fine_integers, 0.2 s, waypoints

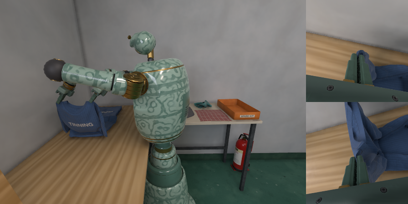R 419 160 1097, 62 26 -74, 35 -93 -4, 3. L 617 237 1097, 58 27 -77, 36 -93 -5, 3. Base. Camera -297 813 1357, 38 -87 -31, -92 -39 -4
41910,15978,109744,-27454,-4823,-10506,250,61682,23723,109750,-27597,-4971,-9814,291,0,0,0

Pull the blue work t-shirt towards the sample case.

40508,19658,107963,-27558,-4913,-10556,551,60228,27434,107951,-27679,-5026,-9801,574,0,-3,2
